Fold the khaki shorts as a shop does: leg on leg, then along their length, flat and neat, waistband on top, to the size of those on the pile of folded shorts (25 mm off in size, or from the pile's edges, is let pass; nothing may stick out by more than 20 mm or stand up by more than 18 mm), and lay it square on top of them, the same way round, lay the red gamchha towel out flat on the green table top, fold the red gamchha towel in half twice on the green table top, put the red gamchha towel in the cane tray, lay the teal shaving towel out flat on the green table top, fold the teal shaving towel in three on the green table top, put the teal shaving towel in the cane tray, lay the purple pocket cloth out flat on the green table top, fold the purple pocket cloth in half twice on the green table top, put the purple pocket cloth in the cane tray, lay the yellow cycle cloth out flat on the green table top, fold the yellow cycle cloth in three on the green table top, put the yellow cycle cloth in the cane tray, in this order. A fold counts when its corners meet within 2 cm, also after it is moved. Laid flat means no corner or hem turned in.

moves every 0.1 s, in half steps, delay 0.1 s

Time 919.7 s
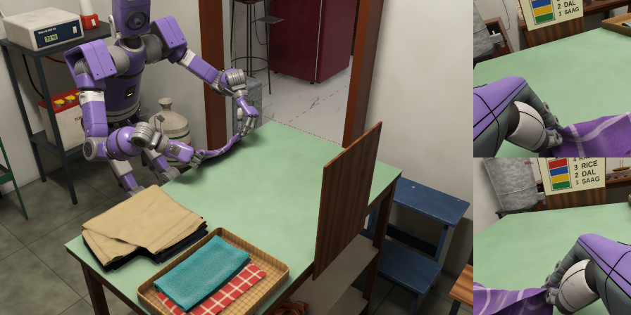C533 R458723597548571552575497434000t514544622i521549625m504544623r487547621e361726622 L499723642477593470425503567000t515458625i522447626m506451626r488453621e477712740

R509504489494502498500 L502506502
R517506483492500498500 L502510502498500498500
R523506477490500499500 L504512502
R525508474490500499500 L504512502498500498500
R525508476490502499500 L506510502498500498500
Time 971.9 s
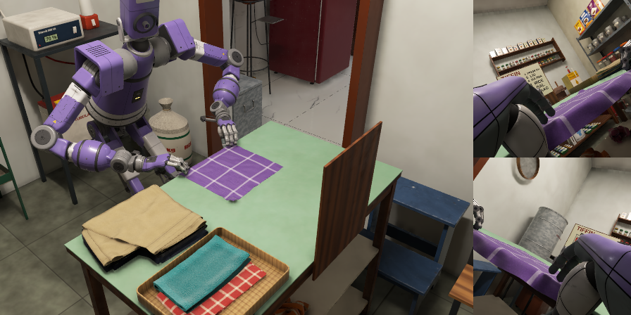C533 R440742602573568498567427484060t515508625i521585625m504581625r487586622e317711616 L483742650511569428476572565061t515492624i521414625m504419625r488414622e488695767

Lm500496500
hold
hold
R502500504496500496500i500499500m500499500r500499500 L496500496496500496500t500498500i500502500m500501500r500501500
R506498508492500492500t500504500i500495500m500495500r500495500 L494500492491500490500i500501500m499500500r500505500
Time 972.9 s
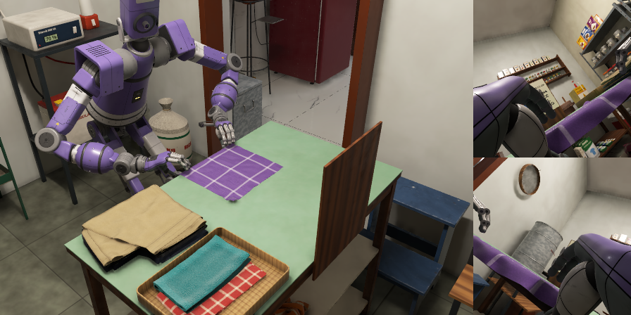C533 R443741604583555490555416495049t515515625i521579625m504580625r488581622e319716619 L481741648521555419489583554047t515482624i521421625m504419625r488419622e486701764

R506500496483500479500t500498500i500501500m500501500 L504500494483500481500
R506498496485500483500m500502500 L506498496485500483500
R506498496489500489500 L504498498489500487500
R504500498494500494500 L504500498t500501500
L502500498498500498500
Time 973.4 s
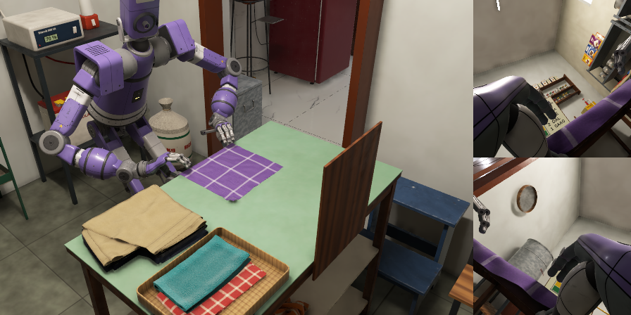C533 R444740603589542484543410506052t515514625i521580625m504581625r488581622e322718619 L482740646527543414500590544052t515487624i521420625m504420625r488419622e485704761

hold
L500500500
hold
L500504502
L500506502
L498510502
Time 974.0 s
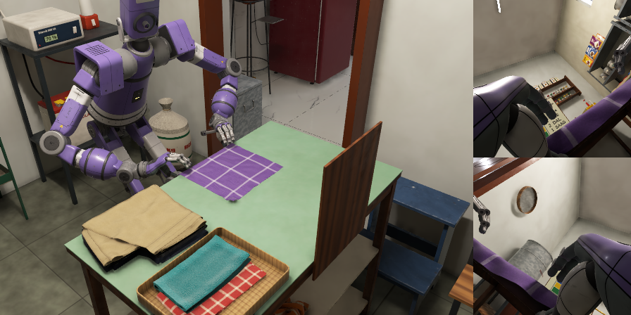C533 R444740603589542484543410506052t515513625i521580625m504581625r488581622e322718619 L483740646528542414500590544052t515486624i521420625m504420625r488419622e485705761

L498512500
L498512500
L498510500
hold
hold
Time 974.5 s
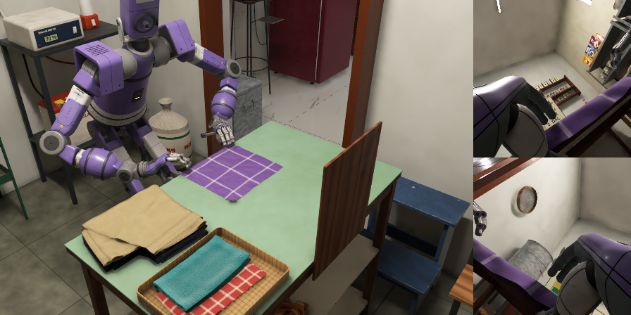C533 R444740603589542484543410506052t515513625i521580625m504581625r488581622e322718619 L482743646528542414500590544052t515486624i521420625m504420625r488419622e484706760

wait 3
L500500502498500498500
R498500500500500498500 L500500502496500496500
R498500500498500498500 L500502500496500494500
R498500500498500496500 L500502498494500492500
R500498500498500496500 L500500500494500492500
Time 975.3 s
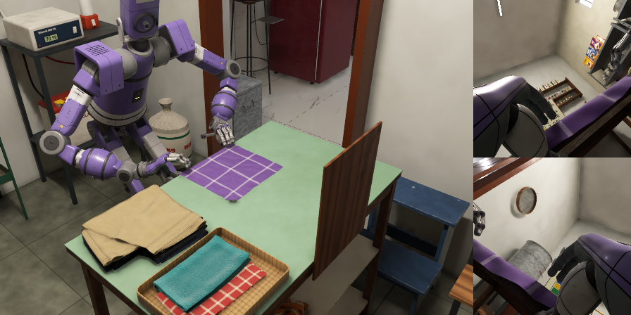C533 R444740603590541483543410507052t515513625i521580625m504581625r488581622e322718619 L482743647529539413503591542052t515486624i521420625m504420625r488419622e484707760

R500498500498500496500 L498500500492500492500
R500500500496500498500 L498500500491500490500
R498500500496500496500 L500500500491500490500
L500498500494500492500
R500500502498500496500 L498498502494500492500
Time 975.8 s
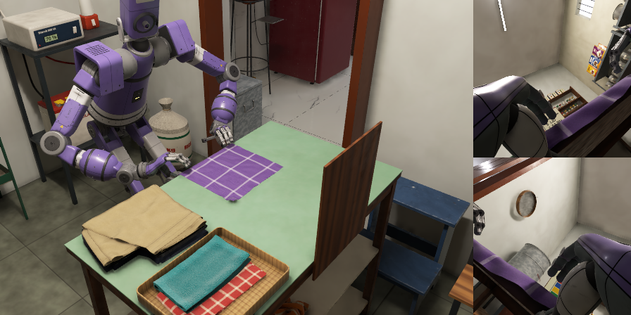C533 R444739603591537482539409509052t515513625i521580625m504581625r488581622e323718619 L482743647531530410510593535052t515486624i521420625m504420625r488419622e483709758

R500502502498500496500 L498498502493500490500
R498500502496500496500 L498498502493500490500
R498500500496500496500 L498498502491500490500
R498498500496500496500 L496494502492500492500
R498496502496498494500 L496488504494500492500
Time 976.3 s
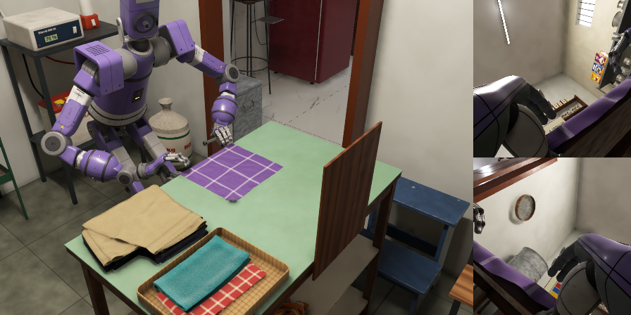C533 R443739603592534481537408512052t515513625i521580625m504581625r488581622e323719620 L482742647533522408517594529052t515486624i521420625m504420625r488419622e483710757

R496494504494500492500 L496482504496500494500
R496490504494500492500 L494480504
R494486506496500494500 L494480504502500502500
R494484504 L496478504504500506500
R496484504 L498480502506500508500e509480512
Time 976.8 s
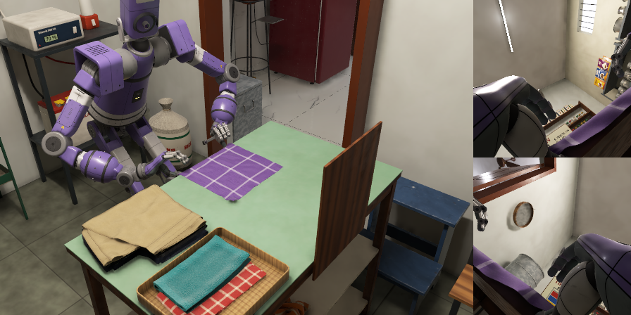C533 R442737604594528480531406516052t515513625i521580625m504581625r488581622e323719620 L480737648534520408519594527053t515487624i521420625m504420625r488419622e483708759

R498484500 L500482500507500510500
R500486500 L502486498506500508500
R500490500 L502490498506500508500
L502492498
R500498500 L502496498502500502500
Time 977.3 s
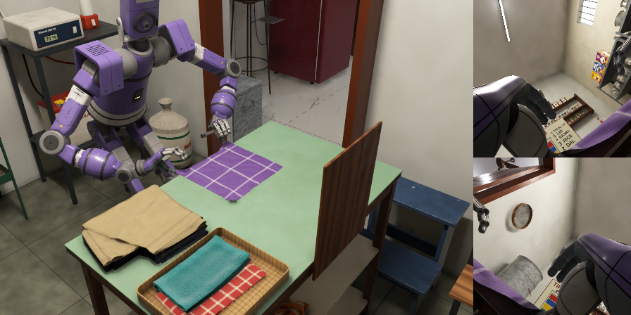C533 R442733604594528480531406516052t515513625i521580625m504581625r488581622e322718620 L481733648532527409512594533052t515487624i521420625m504420625r488419622e485705761

hold
hold
hold
R500500498502500502500t500506500i500495500m500495500r500495500 L500500502502500502500t500495500i500505500m500505500r500505500
R500502498 L502502502502500504500
R500502498502500504500i500495500r500495500 L502502500504500506500t500495500m500505500r500505500
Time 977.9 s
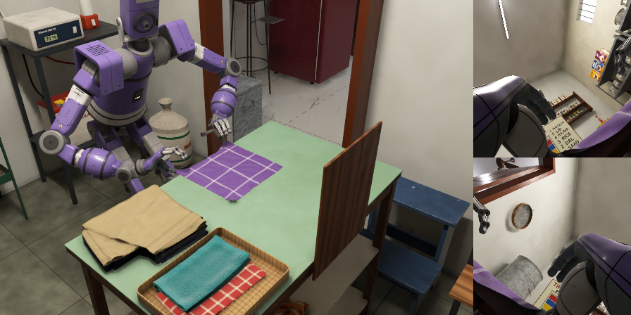C533 R442733604594529480532407515047t515516625i521578626m504578625r488579622e321718620 L481733648532529410512593534048t515485624i521422625m504422625r488421622e485704762

R500504498504500504500t500504500i500495500m500496500r500495500 L502504500t500496500i500504500m500505500r500505500
R500502498504500506500t500504500i500495500m500496500r500495500 L502502500504500504500t500496500i500504500m500505500r500505500
R500502498504500506500t500504500i500495500m500496500r500494500 L502502502504500504500t500496500i500504500m500505500r500505500
R498502498504500504500t500505500i500495500m500496500r500494500 L502502502504500506500t500496500i500504500m500505500r500505500
R498504498504500504500t500505500i500495500m500496500r500494500 Lt500496500i500504500m500505500r500505500
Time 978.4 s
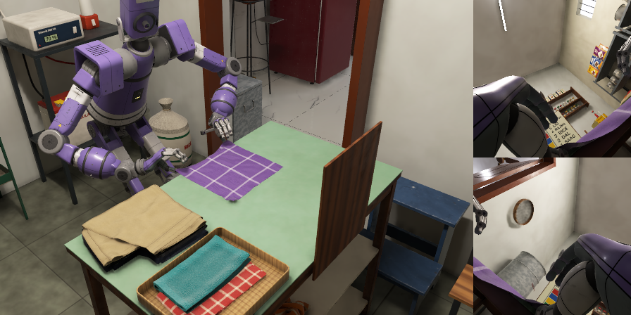C533 R442734604592533481536407512034t515522625i521570626m504572625r488571622e321717619 L481734648531533411508592537035t515479624i521428625m504430625r488429622e485703762

R500502498502500504500t500505500i500495500m500496500r500494500 L502504500504500504500t500496500i500504500m500505500r500505500
R500502498502500504500t500505500i500494500m500496501r500494500 L502504500504500504500t500496500i500504500m500505500r500505500
R500502498504500504500t500505500i500494500m500496501r500494500 L502502500504500506500t500496500i500504500m500505500r500505500
R500502498504500504500t500505500i500494500m500495500r500494500 Lt499496500i500504500m500505500r500505500
R500502498504500504500t500505500i500494500m500494500r500494500 L502502502502500504500t499496500i500504500m500505500r500505500
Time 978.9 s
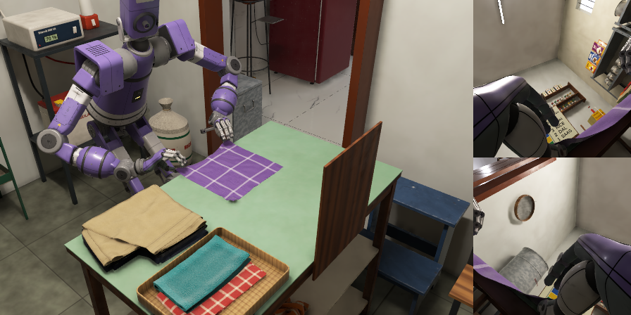C533 R442735603591537483539408509019t515530625i521562626m504566626r488562622e320716619 L482735648529538412504591540023t516473624i521435625m504437625r488436622e485702763

R500502498504500506500t500505500i500494500m500494500r500494500 L502502502504500504500t500495500i500504500m500505500r500505500
R498502498t500505500i500494500m500494500r500494500 L502502500504500506500t500495500i500504500m500505500r500505500
R498502498502500504500t500506500i500494500m500494500r500494500 L502500500504500504500t500495500i500504500m500505500r500505500
R500502498504500504500t499506499i500494499m500494499r500494500 L502502502504500504500t500495500i500504500m500505500r500505500
R500502500504500506500t499506500i500493499m500494500r500494499 L502502502504500504500t500495500i500505500m500505500r500505500
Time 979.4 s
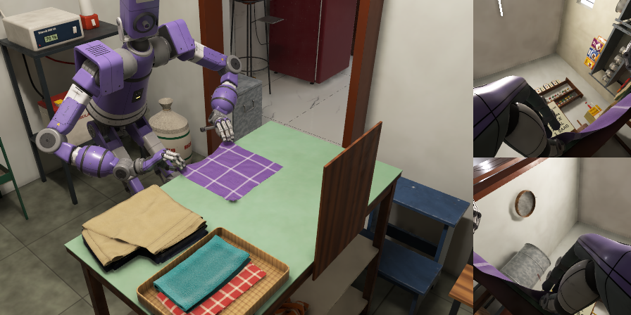C533 R441736603590541484542410507003t516537625i521553626m504557626r488553622e319715618 L482736649528542413501590544009t515467624i521441625m504445626r488444622e486701764

R500502498504500504500t500505500m500494500 L502502500502500504500t500495500i500505500m500505500r500505500
R498502498504500504500t500506500i500495499m500495500 L502502500502500504500t500495500i500505500m500505500r500505500
R498502498504500504500t500508499m500494499 L500502502504500504500t500495500i500505500m500505500r500505500
R498502498502500506500t501512496i499493498m500496498r500499500 L500500502504500506500t500494500i500505500
R500500498502500504500t503526490i498486494m501492496 L500500502504500504500t500493499i500506499
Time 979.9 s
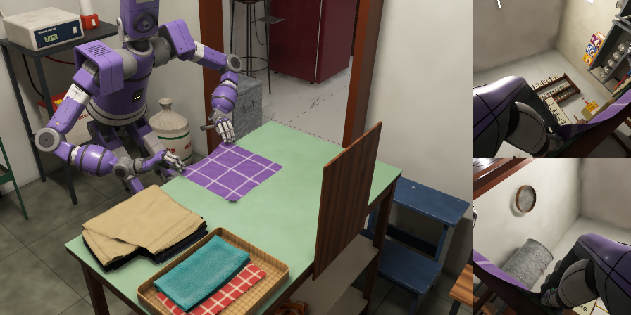C533 R441736603588545486546411503000t514539626i522551626m504551627r487548621e319714618 L482736649526545415498589546000t515462625i521446626m504451626r488452622e486700765

R500500500504500504500t505538482i497479490m501489494 L502500500504500504500t500494499i500505499
Rt506540480i496478489m501488493 Lt501482493i499510496m501507496
Lt502471487i499517493m501510495
Lt502474489i499515494m501509495
Ri497479489 Lt501477491i498514494m500507496
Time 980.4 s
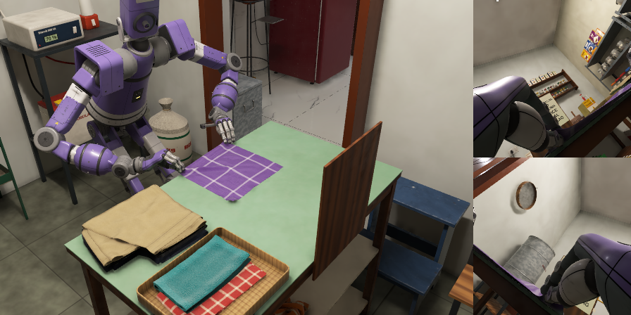C533 R441736603587547487548412501000t512545624i522549625m501552627r487547621e318714618 L483736649525547416496588548000t516458625i525447626m504452626r488453622e486700765

L498504502t501476489i494516493m500508495
Li495517493m500509495
L500500502t503475489
Lt503475488i497518492
Lt504474488i499519492
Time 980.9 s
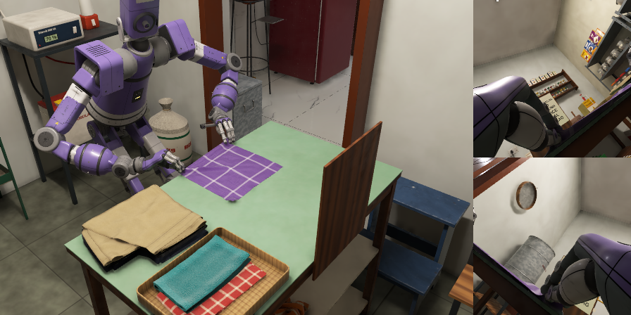C533 R441736603587547486548412501000t512545624i521549625m501552627r487547621e318714618 L482736649525548416495587548000t514456624i520447626m502452626r488453622e486700765

L500500502t505471485i499521490m503510494
hold
Lt504470484m503510494
Lt505469483i498522489m503511494
R500496498500500502500 L502498500500500502500t505467482i498524489
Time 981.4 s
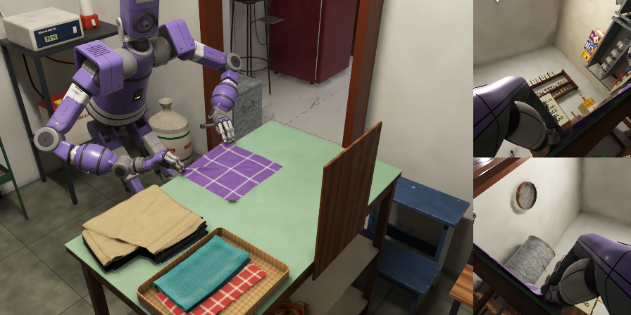C533 R441736603587547487548412501000t512545624i521549625m501552627r487547621e318714618 L482736649525548416496587548000t515455624i521447626m503452626r488453622e486700765

R502488496504500506500 L504490498504500506500m502512493
R506480494509500510500 L508478494509500510500
R511468489513500513500 L509468489513500513500
R515462487515500517500 L511462485515500517500
R515460487515500519500 L515460485517500519500
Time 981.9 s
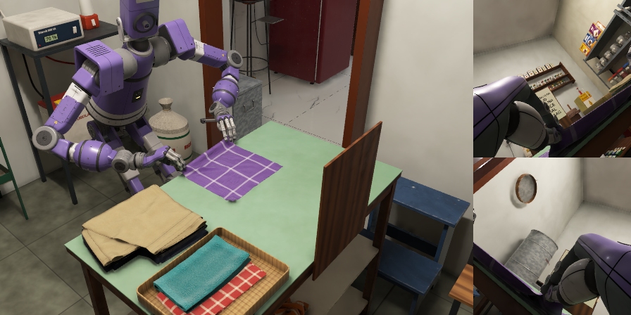C533 R443731601582556491556417495000t512545624i521549625m501552627r487547621e318712616 L484731647520557420487582555000t516455624i522447627m503453626r488453622e488696766

R517460485515500519500 L517460483515500519500
R519462483515500517500 L517462483515500517500
R521462483515500517500 L519462483515500517500
R521464483515502517500 L523464483513500517500
R523464481513502515500 L525464480513500517500
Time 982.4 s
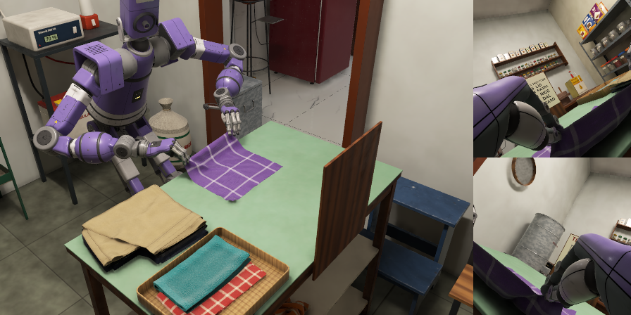C533 R448722597572569499568429484000t512546624i521549625m501552627r487547621e323711610 L488722643510569429476571566000t516454624i522446627m503453626r488453622e492687765

R525468478513500515500 L525468478513500517500
R525470476513500515500 L525470478515500517500
R525472476513500515500 L527472478515500515500
R527472476513500515500 L527472478513500515500e522450471
R529472474513500515500e548490469 L529472476513500515500
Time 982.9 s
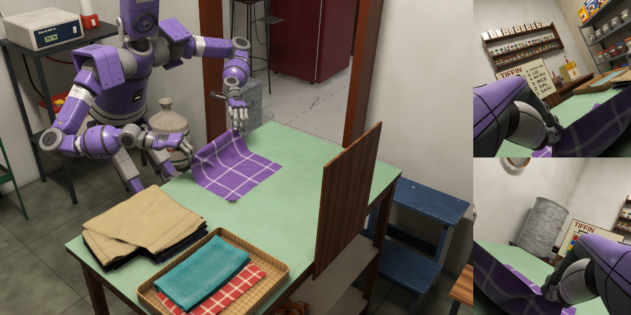C533 R454714592562578508577441476000t512546624i521549625m501552627r487547621e333708601 L494714638500578438467559574000t516454624i522446627m503454625r488453622e498677758

R531472474513500513500t507533482 L531472474513500515500
R531476474513500513500 L531476474513500515500
R530478472513500513500 L531480474513500515500
R530488472513500513500 L531486474513498515500
R530494472511500513500 L530492472511498513500
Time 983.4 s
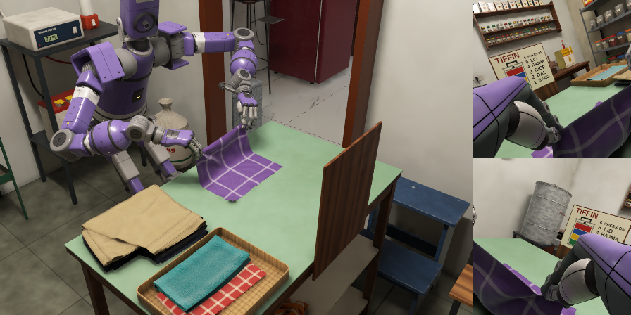C533 R461709585552584518584454470000t512546624i521549625m501552627r487547621e347705594 L502709631489584447460545580000t516454623i522446627m503454625r488453622e502664749

R532496472509502513500 L532498470511500511500
R534500470509502512500 L534500470511500511500
R534502470509500512500 L532502470509500512500
R532504470509500510500 L530504472509500512500
R532504472509500510500 L530506472509500510500
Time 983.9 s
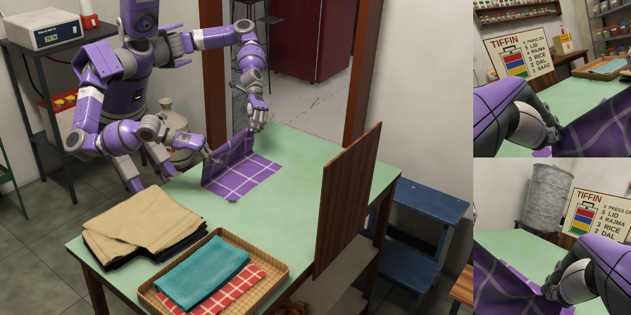C533 R469709578543587525588466467000t512546624i522549625m501552627r487547621e360703591 L510710624480587455456533583000t515454623i522446627m503453626r488453622e503650735

R529510474506500508500 L531508474506500508500
R527520476504500506500 L527520476506500506500
R525528478504502506500 L527526478504498506500e486474433
R525532478504502506500 L525532480504498506500e493500444
R523532481504500504500 L525534482504500506500e499520458
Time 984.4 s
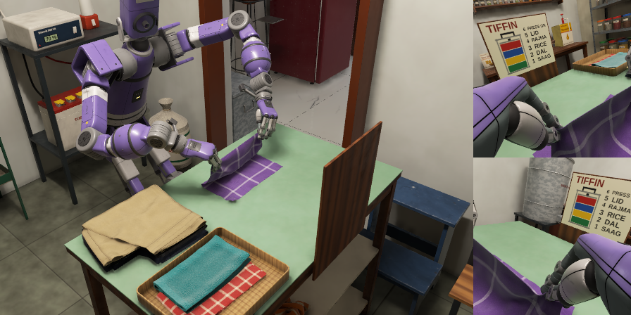C533 R476715572537588530590474465000t512547624i522549625m501552627r487547621e371702591 L517714618476588459454527584000t515453623i522446627m503453626r488453622e500639717

R523532481502500504500 L523536483504500504500e502528464
R521532481502502504500 L521534481504500504500e502532466
R521532481502502504500 L519532481e500530468
R519532483 L519530483502500502500e498528472
R515526487502500502500 L515526487502498502500e499524480
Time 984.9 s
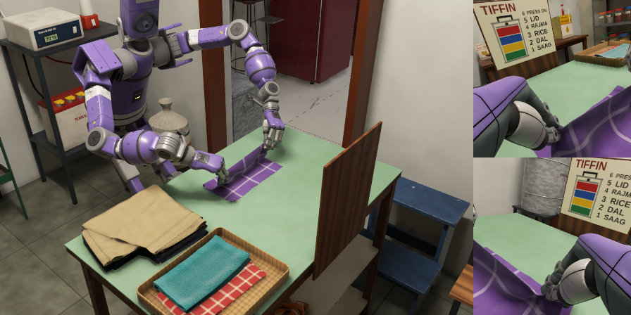C533 R482723567535588532591477464000t512547624i522549625m501552627r487547621e378702592 L522723613473588462453523586000t515453623i522446627m503453626r488453622e499646708

R510518491 L512520491e501522486
hold
R500504498 L502502500500500500500
L500500502
hold
